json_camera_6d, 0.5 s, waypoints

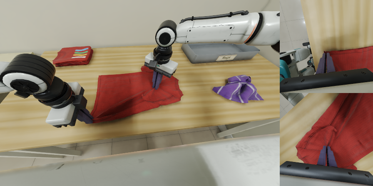R 85 -37 512, 0 58 81, -78 -50 37, 6. L -214 113 400, 1 58 81, -12 -81 58, 5. Base. Head -7 54. Camera 430, 0 -58 -81
{"right": {"position": [0.085, -0.037, 0.512], "rotation": [-0.623, 0.636, -0.456, -0.782, -0.504, 0.366], "gripper": 0.006}, "left": {"position": [-0.214, 0.113, 0.400], "rotation": [-0.993, 0.099, -0.064, -0.118, -0.808, 0.577], "gripper": 0.005}, "base": [0.000, 0.000, 0.000], "head": [-0.120, 0.949]}

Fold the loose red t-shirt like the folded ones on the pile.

{"right": {"position": [0.096, -0.049, 0.509], "rotation": [-0.664, 0.607, -0.436, -0.747, -0.539, 0.389], "gripper": 0.007}, "left": {"position": [-0.216, 0.091, 0.400], "rotation": [-0.991, 0.109, -0.077, -0.133, -0.806, 0.577], "gripper": 0.006}, "base": [0.000, 0.000, 0.000], "head": [-0.117, 0.948]}
